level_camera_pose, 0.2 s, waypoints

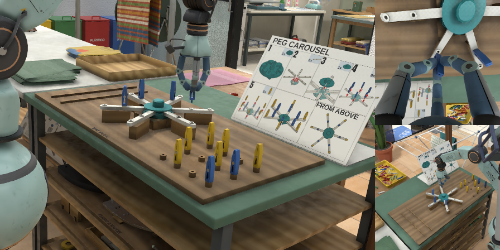R 42 333 1316, 1 100 0, -10 0 100, 9, tips 0 -9 145, 13 7 146, -13 7 147. Base. Camera 1302, 3 32 95, 100 -8 0
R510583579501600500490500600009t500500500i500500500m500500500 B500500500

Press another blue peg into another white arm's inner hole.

R510584579501600503490497599000t500506497i487495494m515494492
